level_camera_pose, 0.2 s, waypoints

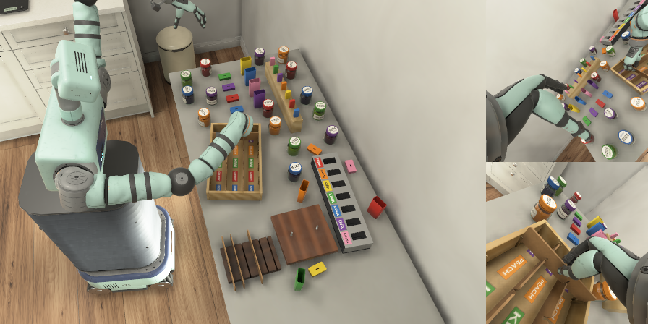R -27 1238 980, -1 100 1, -7 -1 100, 0, tips 12 34 104, 17 45 105, 3 44 106. L -188 910 1212, 0 100 0, -100 0 -9, 81, tips 13 10 103, 18 -89 104, 3 -90 105. Base. Camera 2158, 0 82 57, 100 0 0
R493809495499600501493499600000t500500500i500500500m500500500 L453728553500600500400500491081t500500500i500500500m500500500 B500500500

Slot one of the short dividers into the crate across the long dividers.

R493811495499600503493497600000t502526487i499484492m501489495
